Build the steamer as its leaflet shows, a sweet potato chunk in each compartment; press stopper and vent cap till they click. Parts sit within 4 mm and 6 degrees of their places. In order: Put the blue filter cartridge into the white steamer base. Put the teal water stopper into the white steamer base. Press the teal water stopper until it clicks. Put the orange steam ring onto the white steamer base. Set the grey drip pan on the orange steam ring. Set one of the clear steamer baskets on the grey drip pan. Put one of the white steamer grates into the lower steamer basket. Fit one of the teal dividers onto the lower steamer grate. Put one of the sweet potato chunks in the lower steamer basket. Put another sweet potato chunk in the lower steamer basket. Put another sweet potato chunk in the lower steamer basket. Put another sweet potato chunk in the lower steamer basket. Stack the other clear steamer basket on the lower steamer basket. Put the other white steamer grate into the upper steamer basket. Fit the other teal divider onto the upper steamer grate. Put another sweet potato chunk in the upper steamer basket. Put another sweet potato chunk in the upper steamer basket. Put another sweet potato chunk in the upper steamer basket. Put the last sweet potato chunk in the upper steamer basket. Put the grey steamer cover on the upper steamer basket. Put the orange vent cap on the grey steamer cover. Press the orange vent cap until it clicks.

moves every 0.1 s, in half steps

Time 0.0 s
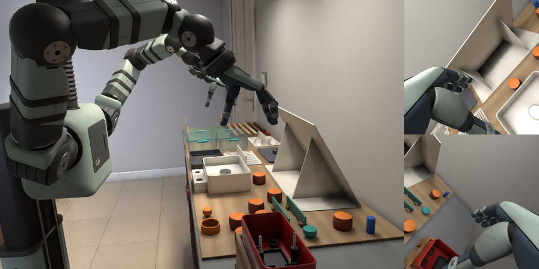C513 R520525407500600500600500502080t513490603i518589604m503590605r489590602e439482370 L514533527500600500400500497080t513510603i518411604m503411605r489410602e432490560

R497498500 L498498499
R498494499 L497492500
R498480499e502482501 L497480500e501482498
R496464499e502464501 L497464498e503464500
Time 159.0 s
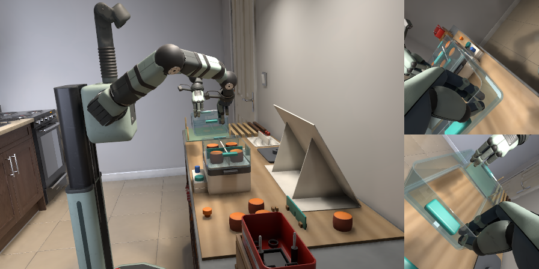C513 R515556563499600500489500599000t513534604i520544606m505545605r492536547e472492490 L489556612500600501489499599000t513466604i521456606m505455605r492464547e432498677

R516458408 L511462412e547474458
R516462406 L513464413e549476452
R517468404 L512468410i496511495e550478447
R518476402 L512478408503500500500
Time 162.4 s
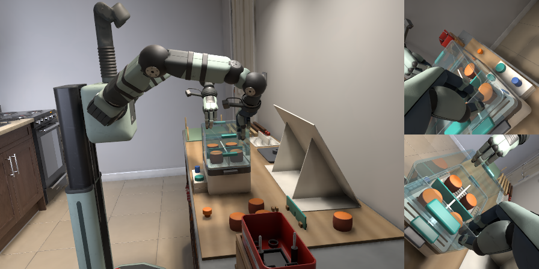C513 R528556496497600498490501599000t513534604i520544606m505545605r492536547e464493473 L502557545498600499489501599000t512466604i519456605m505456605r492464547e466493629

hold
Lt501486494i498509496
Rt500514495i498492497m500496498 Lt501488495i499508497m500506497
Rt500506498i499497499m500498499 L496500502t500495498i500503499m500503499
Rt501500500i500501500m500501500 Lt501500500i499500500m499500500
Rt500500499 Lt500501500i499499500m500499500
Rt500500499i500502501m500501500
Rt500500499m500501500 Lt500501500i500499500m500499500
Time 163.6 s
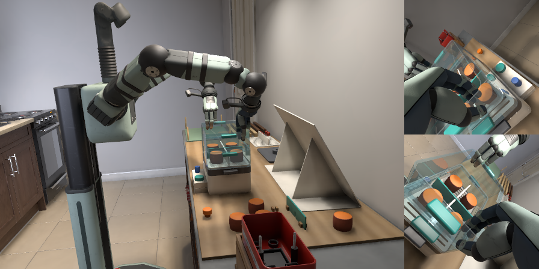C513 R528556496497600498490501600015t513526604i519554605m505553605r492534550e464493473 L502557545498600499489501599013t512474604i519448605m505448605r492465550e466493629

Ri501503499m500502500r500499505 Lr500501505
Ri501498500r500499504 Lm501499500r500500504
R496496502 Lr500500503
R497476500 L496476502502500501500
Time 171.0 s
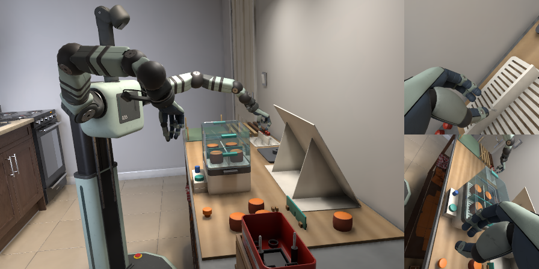C513 R473545462496600500541502591016t513525604i520554605m505554605r492533555e405488476 L577590664500600500400500490018t513476605i520446605m506445605r492466555e486518670

hold
hold
hold
L497498498
L496498495
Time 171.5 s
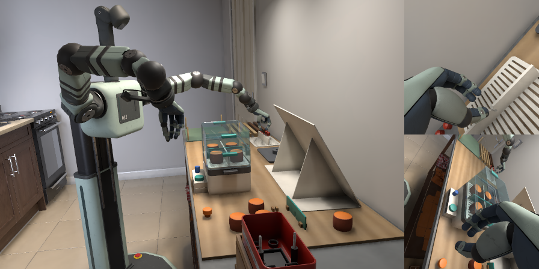C513 R473545462496600500541502591016t513525604i520554605m505554605r492533555e405488476 L577590664500600500400500491018t513476605i520446605m506445605r492466555e486518670

hold
hold
L497500500500498500500
L494516501
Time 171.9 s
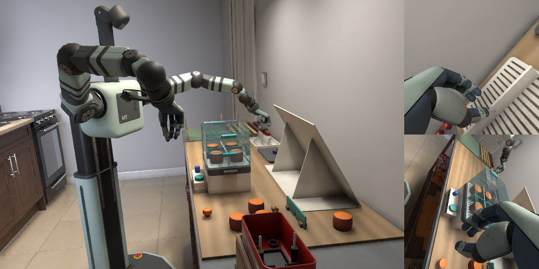C513 R473545462496600500541502591016t513525604i520554605m505554605r492533555e405488476 L577590663500600500401500490018t513476605i520446605m506445605r492466555e486518669

L492532504501498498500
L492542504
L496544502
L497538500
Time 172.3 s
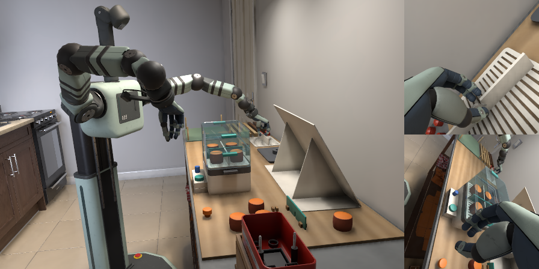C513 R473545462496600500541502591016t513525604i520554605m505554605r492533555e405488476 L576599664501600501401501489018t513476605i520446605m506445605r492466555e487522669

L496532499
L497518500
L497504500
hold
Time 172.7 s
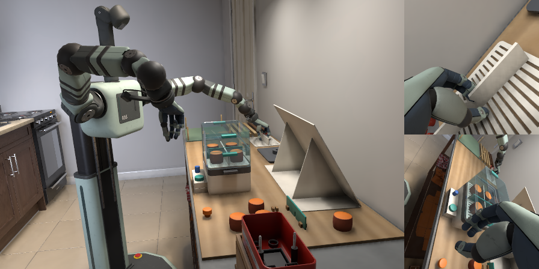C513 R473545462496600500541502591016t513525604i520554605m505554605r492533555e405488476 L576604664501600501401501489018t513476605i520446605m506445605r492466555e488524668

hold
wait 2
Lt500495500i500504500m500503500
Lt500493500i500505500m500505500
Li500505500m500505500
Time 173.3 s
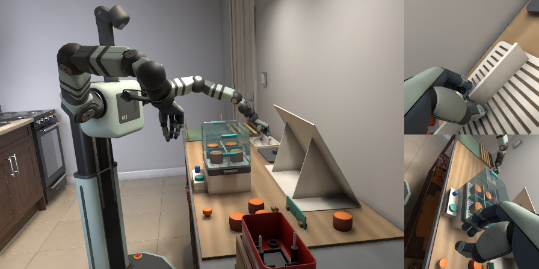C513 R473545462496600500541502591016t513525604i520554605m505554605r492533555e405488476 L576604664501600501401501489010t513472605i520449605m506449605r492466555e488524668

Lt500494500i500506500m500505500
Lt500494500i500506500m500505500
Lt500494500i500506500m500505500
Lt500498500i500503500m500505500
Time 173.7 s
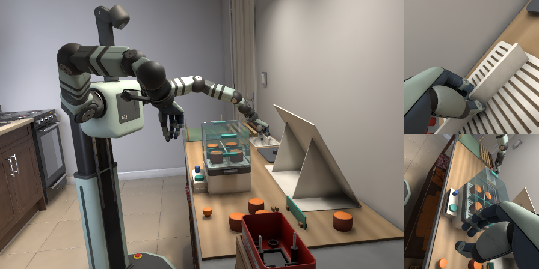C513 R473545462496600500541502591016t513525604i520554605m505554605r492533555e405488476 L576604664501600501401501489001t513468606i521454606m506454606r492466555e488524668

Lt500494498i499503499m500502499
Lt501490496i498505498m499503498r500500499
Lt501488495i498506497m499504497r500500497
hold
L495482497
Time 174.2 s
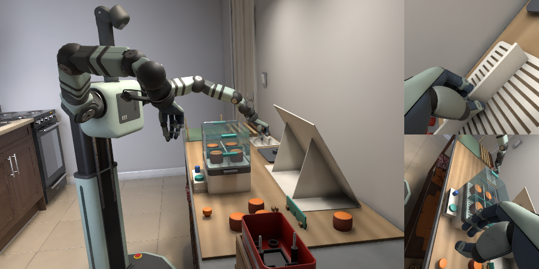C513 R473545462496600500541502591016t513525604i520554605m505554605r492533555e405488476 L576604664501600501401501489000t513467605i520455606m505454605r492466553e488524668

L491454489502502501500t501489497r500500498
L479436470502506501500
L464430444503510502500e483468517
L454434427502514504500r500500498
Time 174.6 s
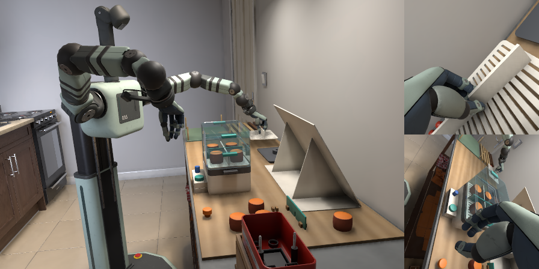C513 R473545462496600500541502591016t513525604i520554605m505554605r492533555e405488476 L571591655499600502400499495000t512467605i520455606m505454605r492466551e484518672

L451438421502516504500
L451442421504516505500
L451442421504516505500r500499498
L451442421504516505500
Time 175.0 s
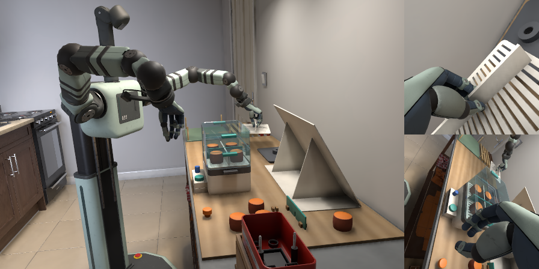C513 R473545462496600500541502591016t513525604i520554605m505554605r492533555e405488476 L561578637496600504400496507000t512466605i520455606m505454605r492466549e482511673

L451442421504516505500
L451442421503516507500
L451442421501516506500r500499499e508468469
L451444421502516504500
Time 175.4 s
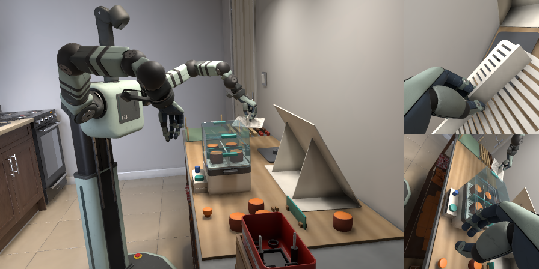C513 R473545462496600500541502591016t513525604i520554605m505554605r492533555e405488476 L550566619493600507402492519000t512466605i520455606m505454605r492465547e482503668

L451444424504516505500
L453442422504516505500
L453442422502516504500
L451444421502514504500e495448445
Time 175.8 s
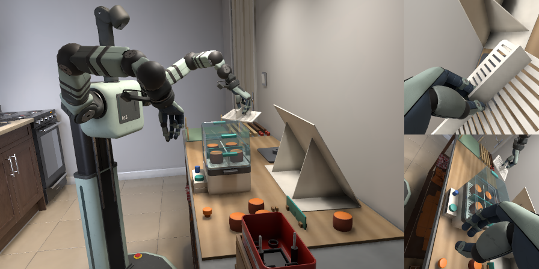C513 R473545462496600500541502591016t513525604i520554605m505554605r492533555e405488476 L540553601491599510406489531000t512466605i520455606m505454605r492464547e483494659

L453444422504514505500e488440437
L451444424504516505500e482442436
L453444422502516504500
L450450418502516504500
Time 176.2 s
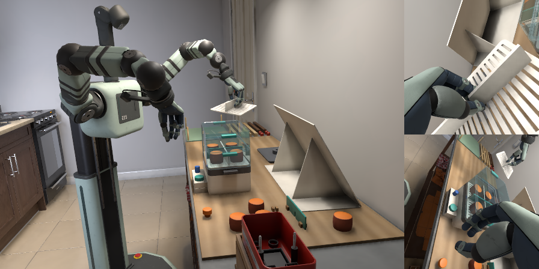C513 R473545462496600500541502591016t513525604i520554605m505554605r492533555e405488476 L530541583489599513411485542000t512466605i520455606m505454605r492464547e479481646

L448462414504518505500
L447476413504518505500
L446488410501518506500
L446496410501518506500
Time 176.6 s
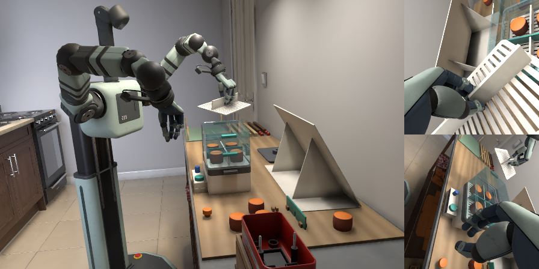C513 R473545462496600500541502591016t513525604i520554605m505554605r492533555e405488476 L519537562487598517418480554000t512466605i520455606m505454605r492464547e477476630

L445498412504518505500
L445498412502518504500e489504419
L446498410502518504500e487508419
L453500422502516504500
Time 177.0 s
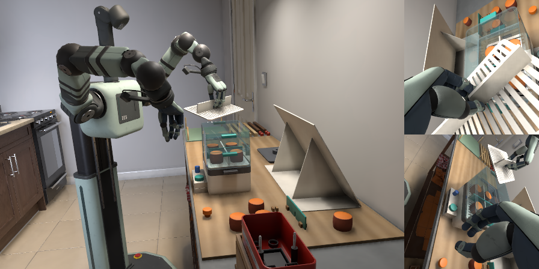C513 R473545462496600500541502591016t513525604i520554605m505554605r492533555e405488476 L507537541487597521427476564000t512466605i520455606m505454605r492464547e473476613

L461500438502514504500
L475498463500508503500
L489498487
hold
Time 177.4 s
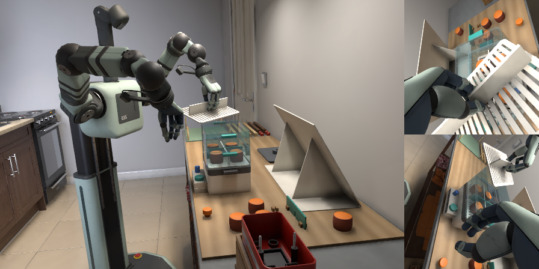C513 R473545462496600500541501591016t513525604i520554605m505554605r492533555e405488476 L503537534486596523431474567000t512466605i520455606m505454605r492464547e470476604

hold
hold
L498498503
hold
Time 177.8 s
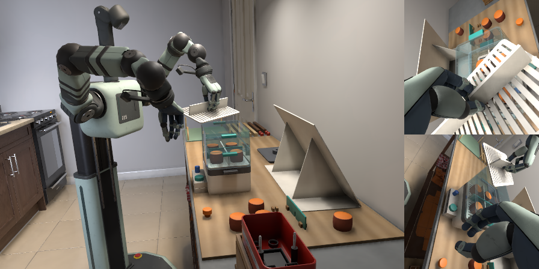C513 R473545462496600500541502591016t513525604i520554605m505554605r492533555e405488476 L503537534486596523431474567000t512466605i520455606m505454605r492464547e470476604

L498498506
L499498509
hold
hold
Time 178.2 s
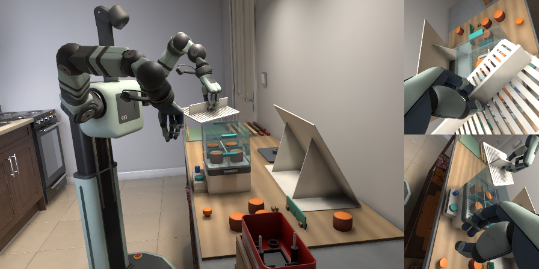C513 R473545462496600500541502591016t513525604i520554605m505554605r492533555e405488476 L503537535486596522431474567000t512466605i520455606m505454605r492464547e471476605

hold
hold
B500497504
B501490511
B502483518
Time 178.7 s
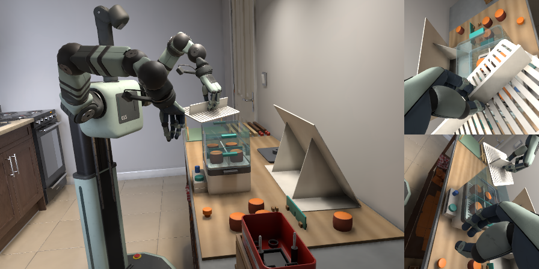C513 R474544462496600500540502592016t513525604i520554605m505554605r492533555e406488475 L503537535486596522430474566000t512466605i520455606m505454605r492464547e470476604

B503477525
B503471533
B504464540
B505459545
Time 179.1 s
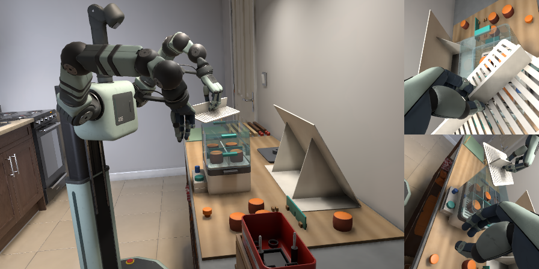C513 R482545459496600499530502595016t513525604i520554605m505554605r492533555e414488465 L504537534484596521423474559000t512466605i520455606m505454605r492464547e464476600

B506455550
B507450555
B508447559
B509444563
